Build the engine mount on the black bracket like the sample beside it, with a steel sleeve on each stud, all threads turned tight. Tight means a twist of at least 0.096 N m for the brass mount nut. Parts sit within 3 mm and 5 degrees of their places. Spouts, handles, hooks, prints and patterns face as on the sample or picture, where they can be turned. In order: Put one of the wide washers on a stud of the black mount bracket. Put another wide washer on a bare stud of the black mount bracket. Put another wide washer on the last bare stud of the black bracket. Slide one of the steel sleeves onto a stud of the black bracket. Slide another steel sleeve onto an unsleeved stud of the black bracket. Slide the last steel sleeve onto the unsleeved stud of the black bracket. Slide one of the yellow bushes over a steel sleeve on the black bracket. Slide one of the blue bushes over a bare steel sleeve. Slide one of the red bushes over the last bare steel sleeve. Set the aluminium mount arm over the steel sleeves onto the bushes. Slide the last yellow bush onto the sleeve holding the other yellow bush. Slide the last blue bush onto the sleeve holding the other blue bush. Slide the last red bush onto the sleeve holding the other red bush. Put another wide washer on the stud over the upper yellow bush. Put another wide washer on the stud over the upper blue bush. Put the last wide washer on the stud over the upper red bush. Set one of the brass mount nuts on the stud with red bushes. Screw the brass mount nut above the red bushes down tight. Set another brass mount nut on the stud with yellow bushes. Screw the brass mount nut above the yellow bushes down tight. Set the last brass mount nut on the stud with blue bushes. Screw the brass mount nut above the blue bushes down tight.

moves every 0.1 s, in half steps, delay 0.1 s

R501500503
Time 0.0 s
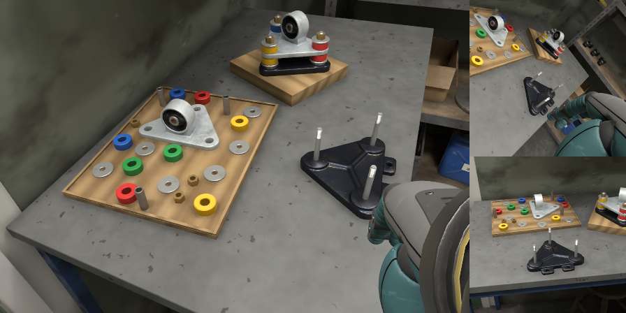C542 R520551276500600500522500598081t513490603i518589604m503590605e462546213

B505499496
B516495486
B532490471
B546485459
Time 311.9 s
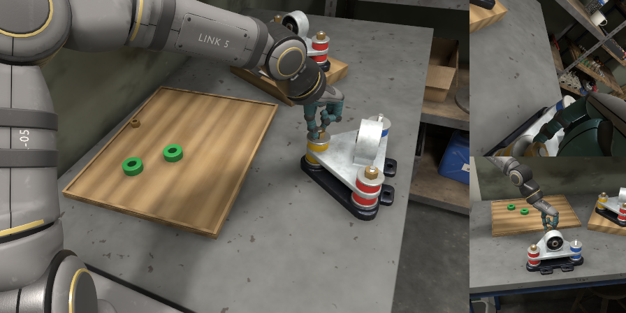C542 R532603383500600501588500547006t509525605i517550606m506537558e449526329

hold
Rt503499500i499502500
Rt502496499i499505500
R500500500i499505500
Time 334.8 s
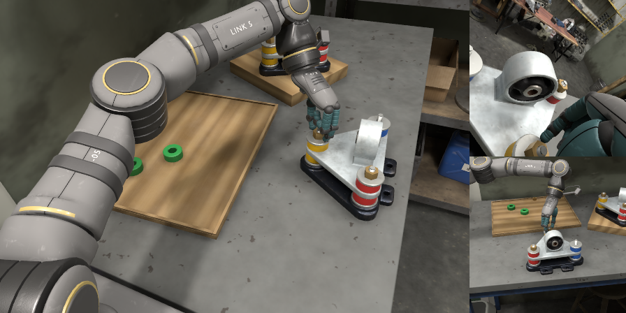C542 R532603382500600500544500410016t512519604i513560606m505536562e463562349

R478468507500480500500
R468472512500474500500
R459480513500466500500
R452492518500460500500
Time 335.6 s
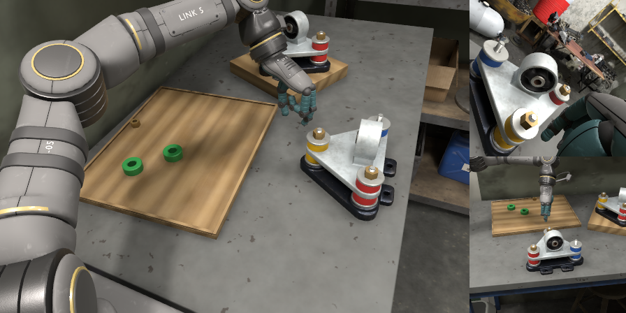C542 R520598387500600500572500431019t512518604i513561606m505536562e443554348

R445510521500454500500
R446510519500454500500
R446510519500454500500
R448510520500454500500
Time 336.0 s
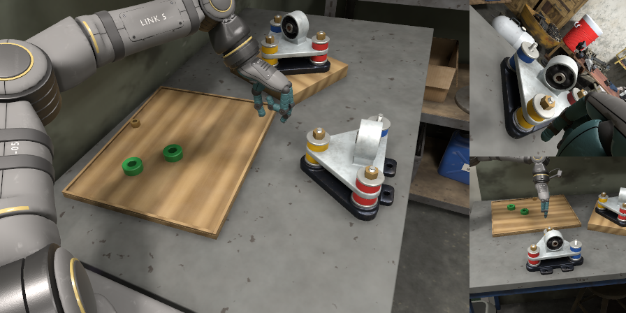C542 R510599391500600500589500454019t512518604i513561606m505536562e430552344

R447510522500454500500
R447510522500454500500
R445508521500454500500
R445510521500454500500
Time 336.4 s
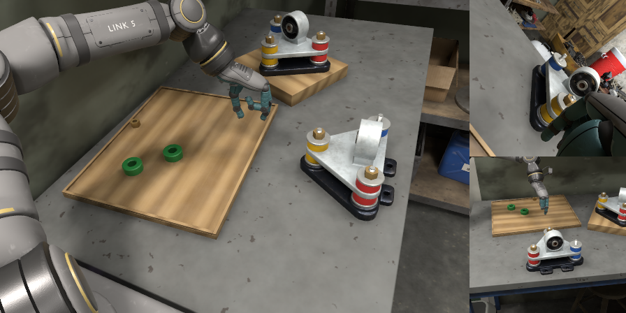C542 R501601394500600500598500481019t512518604i513561606m505536562e421548339

R447510522500454500500
R448510520500454500500e474480468
R448510520500454500500e478478468
R446510519499454502500e483476469
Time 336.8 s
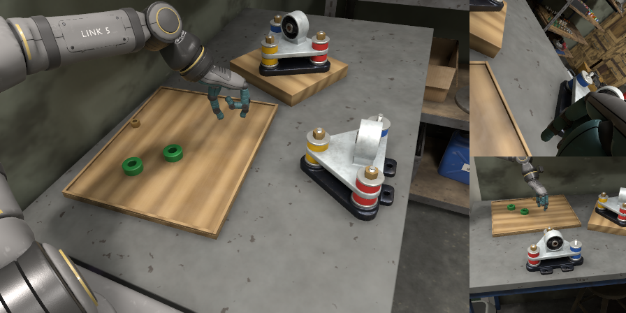C542 R491603398501600500600499509019t512518604i513561606m505536562e415544333

R447510522499454502500
R447508522500454500500
R448508520500454500500
R448510520500454500500
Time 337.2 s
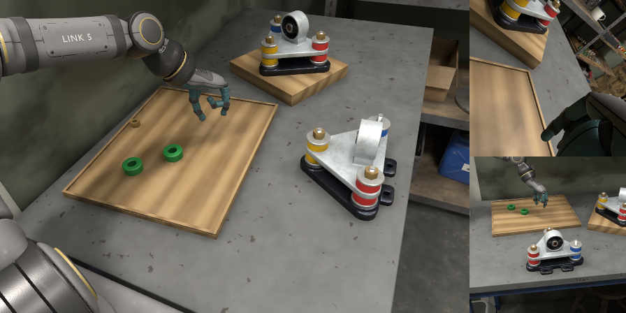C542 R481605402500600500593500536019t512518604i513561606m505536562e413540328

R448510520502454501500
R447510522502454501500
R447508522502454501500
R447510522499454502500
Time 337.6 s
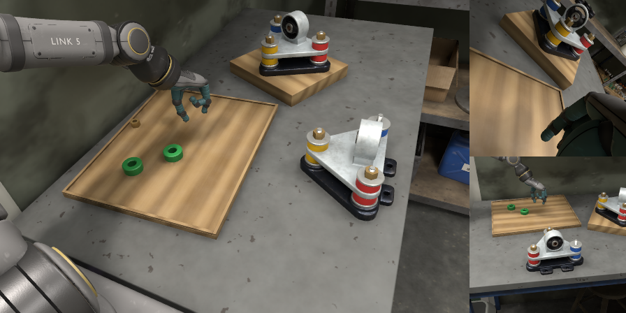C542 R471607405500600501580499561019t512518604i513561606m505536562e414534323

R448510520499454502500
R448510520500452500500
R448508520500452500500
R448508520500454500500
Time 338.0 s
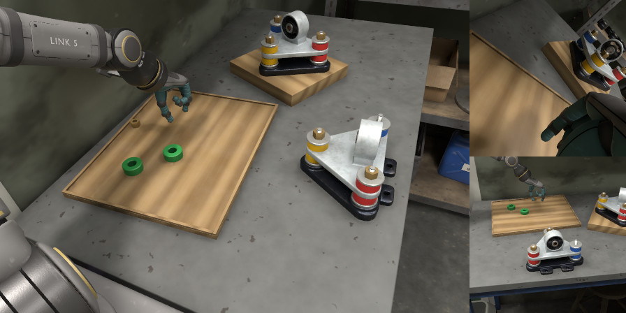C542 R462609409500600500559500580019t512518604i513561606m505536562e419529321

R447510522499454502500
R447510522501454503500
R447510522501454503500
R447508522502454501500
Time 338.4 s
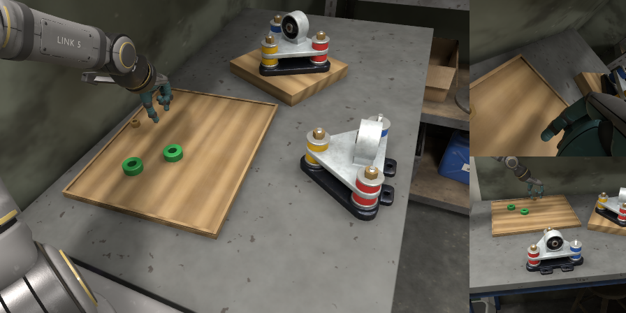C542 R452611412500600499534500594019t512518604i513561606m505536562e427525321

R448508520500454500500
R450508519500456500500
R454510517500460500500
R461512515501466503500
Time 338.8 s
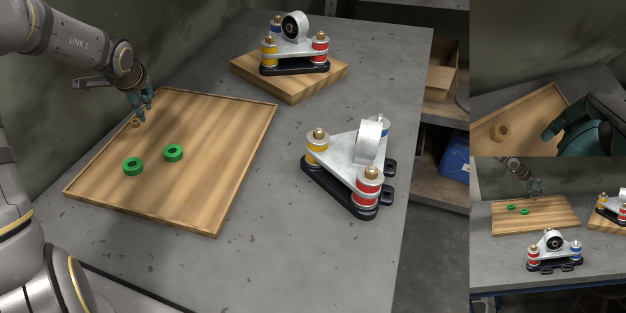C542 R442612416501600500507500600019t512518604i513561606m505536562e434524324

R469514513501472503500
R479516510501480503500
R487518505500486500500
R493512503
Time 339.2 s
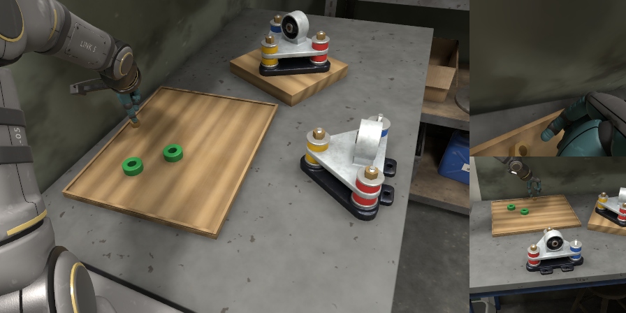C542 R436615419500600500489500599019t512518604i513561606m505536562e440525327

hold
hold
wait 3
R501512498t501505500i500494500
R500524500500498500500
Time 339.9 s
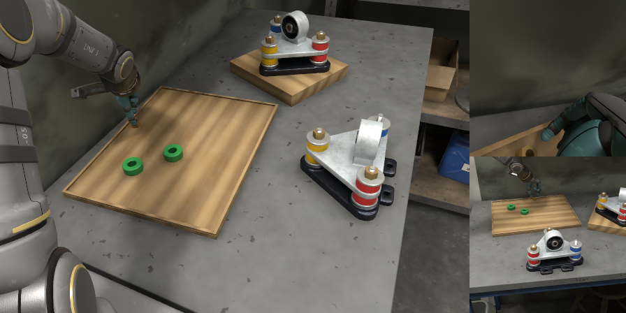C542 R435616419500600500486500599019t512518604i513561606m505536562e440526328

R500526500i500494500
R500516500t500504500i500493500
Rt500504500i501494500
Ri501493500
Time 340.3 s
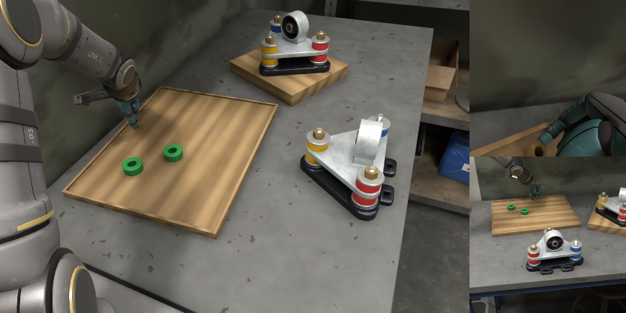C542 R435620419500600500485500599010t513523604i513555606m505536562e441527330

Rt500500499i500497499
Rt500504499i500493498
Rt501509497i501490496m500500498
Rt501512497i502489496m500500497
